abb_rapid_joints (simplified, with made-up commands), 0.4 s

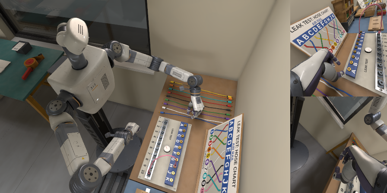R joints 87 37 -133 126 50 -16 -2, 297 -40 77, 11 10 -99, -29 96 6, 14, tips 17 27 106, 17 67 107, 6 44 74, -10 40 66, -22 39 59. L joints 36 37 -29 82 77 -70 -18, 587 201 131, -19 -28 -94, -77 64 -3, 12, tips 15 -27 124, 15 -66 126, 6 -43 73, -10 -40 66, -21 -40 59. Torso joints 849. Base. Camera 682 -435 1203, -32 49 -81, 89 45 -8
T_ROB_R: MoveAbsJ [86.9,36.6,-133.1,126.1,50.2,-16.0,-2.4], v10, fine, tool0;
T_ROB_R: g_MoveTo 14.0;
T_ROB_R: Set_thumb [17.2,26.5,106.3];
T_ROB_R: Set_index [17.2,67.4,107.5];
T_ROB_R: Set_middle [6.0,43.7,74.3];
T_ROB_R: Set_ring [-9.9,40.1,66.0];
T_ROB_R: Set_little [-21.7,39.1,59.1];
T_ROB_L: MoveAbsJ [35.7,36.6,-29.3,82.4,76.6,-69.7,-17.5], v10, fine, tool0;
T_ROB_L: g_MoveTo 12.0;
T_ROB_L: Set_thumb [15.4,-27.4,124.4];
T_ROB_L: Set_index [15.0,-65.9,125.6];
T_ROB_L: Set_middle [6.3,-43.0,73.5];
T_ROB_L: Set_ring [-9.8,-40.1,65.9];
T_ROB_L: Set_little [-21.4,-39.6,59.2];
Set_torso [848.9];
Set_base [0.0,0.0,0.0];

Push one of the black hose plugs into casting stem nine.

T_ROB_R: MoveAbsJ [84.1,38.6,-129.1,126.1,25.6,-29.8,20.1], v150, fine, tool0;
T_ROB_R: g_MoveTo 14.3;
T_ROB_R: Set_thumb [17.3,25.8,106.6];
T_ROB_R: Set_index [17.2,67.5,107.6];
T_ROB_R: Set_middle [6.0,43.8,75.1];
T_ROB_R: Set_ring [-9.9,40.1,65.9];
T_ROB_R: Set_little [-21.2,39.3,58.4];
T_ROB_L: MoveAbsJ [35.7,36.6,-29.3,82.3,76.7,-69.7,-17.6], v10, fine, tool0;
T_ROB_L: Set_thumb [15.5,-27.5,124.4];
T_ROB_L: Set_index [14.8,-65.4,125.5];
T_ROB_L: Set_middle [6.2,-43.1,73.7];
T_ROB_L: Set_ring [-9.8,-40.1,66.0];
T_ROB_L: Set_little [-21.2,-39.6,58.9];
